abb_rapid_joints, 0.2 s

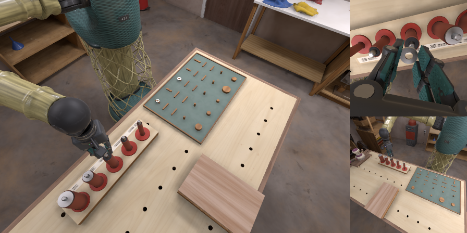R joints 118 59 58 96 -76 -81 -134, 760 -431 1109, -1 1 -100, -24 -97 0, 28. Torso joints 739. Base. Camera 1072 -383 1697, -37 35 -86, 63 78 4
MoveAbsJ [118.1,59.0,57.5,96.0,-76.2,-81.1,-134.5], vmax, fine, tool0;
g_MoveTo 27.6;
Set_torso [739.4];
Set_base [0.0,0.0,0.0];

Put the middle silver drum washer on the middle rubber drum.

MoveAbsJ [117.3,59.2,56.7,95.7,-77.3,-79.5,-134.4], vmax, fine, tool0;
g_MoveTo 0.3;
